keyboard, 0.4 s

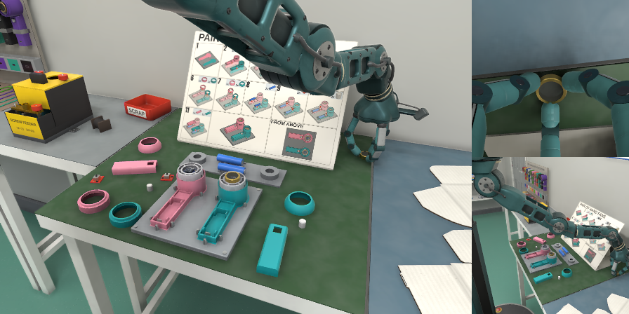R 323 403 694, 0 100 0, -85 0 -53, 25, tips 0 -20 152, 19 11 152, -18 11 152. Base. Camera 422, 0 51 86, 100 0 0

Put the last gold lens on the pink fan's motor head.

> a19 r24 s43 i3 e1 j6 x15
